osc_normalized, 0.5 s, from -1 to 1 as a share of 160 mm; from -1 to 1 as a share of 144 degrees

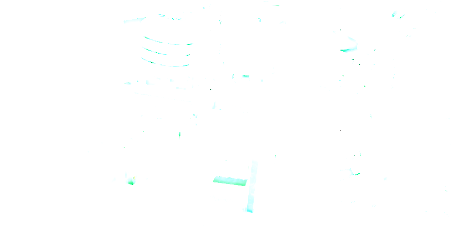R 431 -89 179, 0 0 -100, 0 -100 0, 128. L 348 277 76, 1 0 -100, -88 47 -1, 17. Base. Camera -231 837 403, 73 -58 -36, -62 -79 1

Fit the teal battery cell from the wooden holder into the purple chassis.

[0.000, 0.000, 0.000, 0.000, 0.000, 0.000, -1.00, 0.000, -0.001, -0.002, 0.000, 0.001, 0.000, 0.50, 0.000, 0.000, 0.000]
